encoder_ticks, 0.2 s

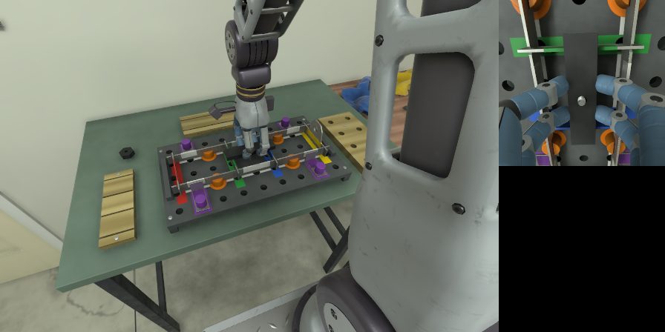R joints -1 15 125 0 39 2, 715 8 52, 0 0 -100, 100 -1 0, 23, tips 18 -19 145, 18 20 145, -18 20 145, -18 -19 145. Torso joints 373. Camera 300 163 461, 64 -23 -73, -34 -94 0
2035,2221,3476,2048,2493,2069,23,18,-19,145,18,20,145,-18,20,145,-18,-19,145,373

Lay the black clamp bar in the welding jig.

2035,2222,3475,2048,2492,2069,8,18,4,134,18,-13,128,-18,-13,129,-18,13,129,373
